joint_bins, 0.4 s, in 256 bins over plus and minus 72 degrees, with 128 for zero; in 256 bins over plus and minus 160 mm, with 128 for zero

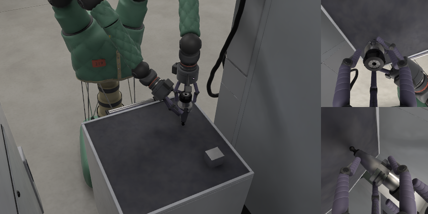R joints -29 52 45 69 -8 -34 14, 584 269 921, 62 63 -47, -45 78 44, 73. L joints 8 33 16 81 -26 51 -157, 587 273 995, -1 0 -100, 23 -97 -1, 70. Torso joints 303. Camera 1605 -82 1897, -72 18 -67, 22 98 2

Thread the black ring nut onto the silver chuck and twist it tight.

128 128 128 128 128 128 128 253 128 128 128 128 128 128 128 176 128
